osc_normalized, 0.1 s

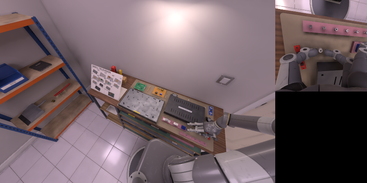R 447 -203 870, -18 14 -97, -5 99 15, 17, tips 0 -22 158, 30 122 159, 0 19 160, -30 122 159. Base. Head 28 52. Camera 7 191 1742, 54 29 -79, 47 -88 0

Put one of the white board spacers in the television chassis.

[0.000, 0.000, 0.000, 0.000, 0.000, 0.000, 0.84, 0.000, 0.033, 0.006, 0.000, -0.011, 0.011, 0.000, -0.033, -0.001, 0.000, -0.011, 0.011, 0.000, 0.000, 0.000, 0.000, 0.000]
